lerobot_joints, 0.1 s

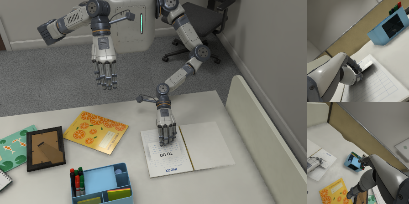R joints 99 35 -63 92 -113 100 -131, 515 -127 1112, 0 0 -100, 100 0 0, 96, tips 15 -12 123, 21 106 124, 4 106 125, -13 107 122, -28 104 102. L joints 48 28 -80 86 -20 -50 89, 580 51 784, 53 -6 -85, -84 10 -53, 5, tips 16 -35 124, 20 -56 126, 5 -55 124, -13 -51 121, -27 -52 109. Torso joints 524. Camera 1342 -150 1760, -71 15 -69, 19 98 1
{"right_j1.pos": 98.9, "right_j2.pos": 35.0, "right_j3.pos": -63.1, "right_j4.pos": 91.5, "right_j5.pos": -112.7, "right_j6.pos": 99.7, "right_j7.pos": -130.8, "right_grip.pos": 100, "right_thumb_x.pos": 14.9, "right_thumb_y.pos": -12.0, "right_thumb_z.pos": 123.1, "right_index_x.pos": 21.1, "right_index_y.pos": 105.6, "right_index_z.pos": 124.2, "right_middle_x.pos": 3.9, "right_middle_y.pos": 106.3, "right_middle_z.pos": 125.3, "right_ring_x.pos": -12.6, "right_ring_y.pos": 106.7, "right_ring_z.pos": 121.6, "right_little_x.pos": -28.2, "right_little_y.pos": 104.3, "right_little_z.pos": 102.2, "left_j1.pos": 47.9, "left_j2.pos": 28.1, "left_j3.pos": -79.7, "left_j4.pos": 86.1, "left_j5.pos": -19.6, "left_j6.pos": -50.0, "left_j7.pos": 89.1, "left_grip.pos": 5, "left_thumb_x.pos": 15.7, "left_thumb_y.pos": -35.5, "left_thumb_z.pos": 123.9, "left_index_x.pos": 20.2, "left_index_y.pos": -55.6, "left_index_z.pos": 126.4, "left_middle_x.pos": 4.7, "left_middle_y.pos": -54.7, "left_middle_z.pos": 124.4, "left_ring_x.pos": -12.8, "left_ring_y.pos": -51.0, "left_ring_z.pos": 121.0, "left_little_x.pos": -27.3, "left_little_y.pos": -51.6, "left_little_z.pos": 109.4, "t1.pos": 523.7}

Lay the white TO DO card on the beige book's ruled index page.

{"right_j1.pos": 99.0, "right_j2.pos": 35.0, "right_j3.pos": -63.1, "right_j4.pos": 91.5, "right_j5.pos": -112.7, "right_j6.pos": 99.7, "right_j7.pos": -130.8, "right_grip.pos": 100, "right_thumb_x.pos": 14.9, "right_thumb_y.pos": -12.0, "right_thumb_z.pos": 123.1, "right_index_x.pos": 21.1, "right_index_y.pos": 105.6, "right_index_z.pos": 124.3, "right_middle_x.pos": 3.9, "right_middle_y.pos": 106.3, "right_middle_z.pos": 125.3, "right_ring_x.pos": -12.6, "right_ring_y.pos": 106.7, "right_ring_z.pos": 121.6, "right_little_x.pos": -28.2, "right_little_y.pos": 104.3, "right_little_z.pos": 102.2, "left_j1.pos": 52.5, "left_j2.pos": 29.3, "left_j3.pos": -81.6, "left_j4.pos": 88.8, "left_j5.pos": -6.4, "left_j6.pos": -52.5, "left_j7.pos": 82.7, "left_grip.pos": 29, "left_thumb_x.pos": 14.7, "left_thumb_y.pos": -24.5, "left_thumb_z.pos": 124.3, "left_index_x.pos": 20.7, "left_index_y.pos": -69.4, "left_index_z.pos": 125.3, "left_middle_x.pos": 4.7, "left_middle_y.pos": -65.5, "left_middle_z.pos": 125.4, "left_ring_x.pos": -12.8, "left_ring_y.pos": -66.5, "left_ring_z.pos": 122.0, "left_little_x.pos": -27.8, "left_little_y.pos": -65.0, "left_little_z.pos": 109.4, "t1.pos": 523.5}
